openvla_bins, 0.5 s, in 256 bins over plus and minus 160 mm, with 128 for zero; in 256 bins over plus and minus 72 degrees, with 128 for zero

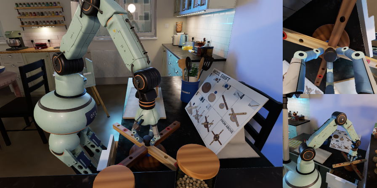R 26 180 645, 3 92 40, -57 -31 76, 39, tips 0 -27 146, 24 14 147, -24 14 146. Base. Camera 527, -3 -92 -40

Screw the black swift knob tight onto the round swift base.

128 128 128 128 128 128 29 128 136 123 117 121 120 139 121 120 128 128 128
